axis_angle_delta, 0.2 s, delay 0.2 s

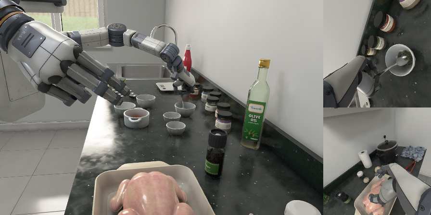R 557 -290 285, 50 56 -66, 74 -68 -1, 59, tips 14 10 124, 24 83 126, 7 83 125, -10 40 66, -21 39 59. L 541 408 69, -32 37 -87, -90 -41 15, 0, tips 18 -38 106, 19 -56 107, 6 -44 67, -10 -42 59, -22 -41 54. Camera 731 -617 388, -25 91 -35, 96 27 3

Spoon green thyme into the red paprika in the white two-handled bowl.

right position: 0.0 0.0 0.0; gripper: 5.8; thumb: 0.0 0.0 0.0; index: 0.0 0.0 0.0; middle: 0.0 0.1 0.0; ring: 0.0 0.0 0.0; little: 0.1 0.0 0.0
left position: 0.2 -0.7 -0.7; rotation: -0.88 -0.47 -0.01 3.5; thumb: 0.0 -0.4 -0.2; index: 0.0 0.3 -0.1; middle: 0.0 0.0 0.0; little: 0.0 0.0 0.0
